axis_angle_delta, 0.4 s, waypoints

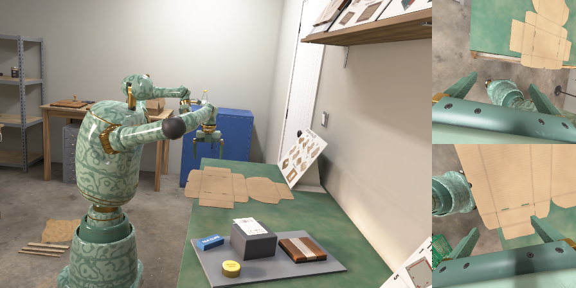R 511 -112 177, 7 -1 -100, 100 1 7, 110. L 379 386 216, 27 -37 -89, -14 -93 34, 110. Base. Camera 517 -1663 632, 2 97 -24, 100 1 10

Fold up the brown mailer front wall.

right position: 0.0 0.0 0.0
left position: 8.4 -8.1 2.6; rotation: -0.68 -0.59 -0.44 28.0
base: 0.0 0.0 0.0
